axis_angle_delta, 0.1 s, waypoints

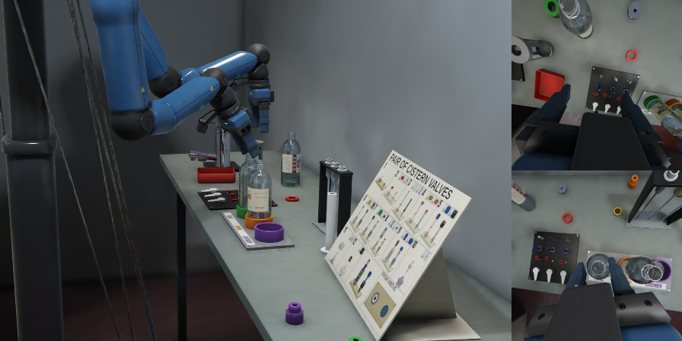R 455 54 1017, 48 13 -87, 26 -97 0, 44. L 560 335 1037, 4 0 -100, 0 -100 0, 94. Base. Camera -9 -1713 1383, 26 94 -23, 97 -26 2

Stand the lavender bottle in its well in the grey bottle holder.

right position: -0.9 -0.6 2.4; rotation: -0.35 0.41 -0.84 0.8
left position: 2.4 1.6 0.3; rotation: 0.07 -1.00 0.00 6.0; gripper: 5.4
base: 0.0 0.0 0.0
